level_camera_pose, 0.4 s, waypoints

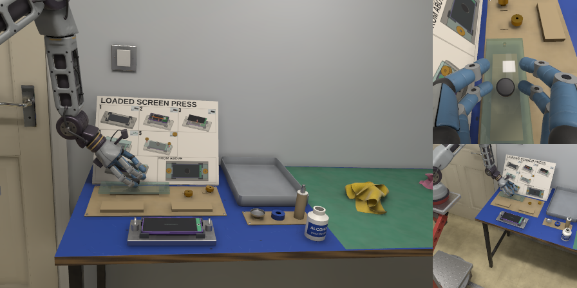R -208 482 1108, 75 65 11, 15 -1 -99, 38, tips 18 -27 146, 18 27 146, -18 27 147, -18 -27 146. Base. Camera 540, 2 31 95, 100 -8 0
R448621527575565511515499401038t500500500i500500500m500500500r500500500 B500500500

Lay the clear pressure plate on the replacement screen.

R448621527575566511515499401031t500505500i500495500m500495500r500504500
